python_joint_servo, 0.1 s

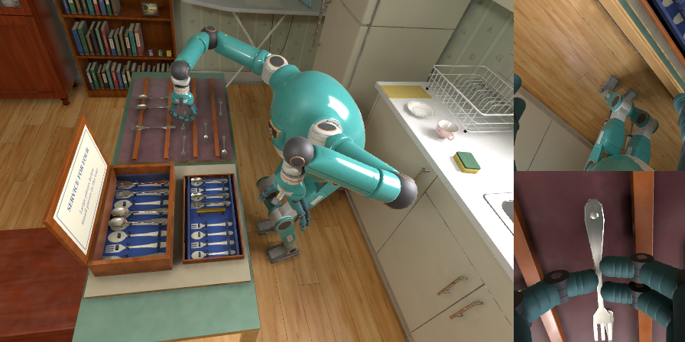R joints 114 74 -76 109 100 -88 -104, 497 -203 44, 0 1 -100, -96 27 0, 1, tips 0 -10 129, 12 8 130, -12 8 130. L joints 121 126 -67 120 -62 108 -28, 319 440 186, -1 0 -100, 57 -82 -1, 126, tips 0 75 145, 12 -74 147, -12 -74 147. Torso joints 365. Base. Camera 629 894 914, -29 -62 -73, -94 32 10
right.servo_j([1.995, 1.289, -1.323, 1.896, 1.747, -1.538, -1.811])
right.gripper.move(0.001)
right.move_thumb(0.000, -0.010, 0.129)
right.move_index(0.012, 0.008, 0.130)
right.move_middle(-0.012, 0.008, 0.130)
left.servo_j([2.120, 2.192, -1.178, 2.087, -1.086, 1.884, -0.492])
left.gripper.move(0.126)
left.move_thumb(0.000, 0.075, 0.145)
left.move_index(0.012, -0.074, 0.147)
left.move_middle(-0.012, -0.074, 0.147)
torso.move(0.365)
base.move(0.000, 0.000, 0.000)

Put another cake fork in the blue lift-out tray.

right.servo_j([2.050, 1.166, -1.350, 1.887, 1.753, -1.532, -1.494])
right.gripper.move(0.000)
right.move_thumb(0.000, -0.005, 0.127)
right.move_index(0.012, 0.004, 0.128)
right.move_middle(-0.012, 0.005, 0.129)
left.servo_j([2.119, 2.193, -1.181, 2.089, -1.087, 1.880, -0.494])
torso.move(0.366)
